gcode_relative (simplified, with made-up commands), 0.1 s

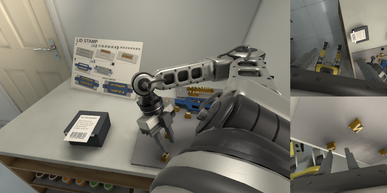R 177 -316 921, -48 3 -88, -16 -99 6, 33. L 402 -42 1276, 0 0 -100, 0 -100 0, 110. Base. Head -55 35. Camera 91 -72 1279, 47 -67 -58, -82 -58 0

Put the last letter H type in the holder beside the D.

T1 G91 G1 X0.1 Y4.3 Z-0.9 A1.1 B0.4 C1.2 S33.3
